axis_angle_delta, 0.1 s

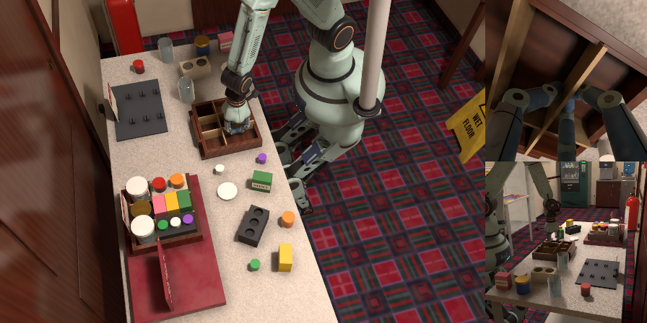R 317 129 37, 3 -3 -100, -3 100 -3, 0, tips 0 -11 147, 6 4 146, -5 4 147. Base. Camera 502 1058 1260, -12 -54 -83, -97 23 0

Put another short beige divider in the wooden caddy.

position: 0.0 0.0 -0.3; rotation: -0.07 -0.20 -0.98 0.1; gripper: 0.9; thumb: 0.0 1.7 -0.9; index: -1.8 -1.1 -1.4; middle: 2.0 -1.3 -1.6
base: 0.0 0.0 0.0
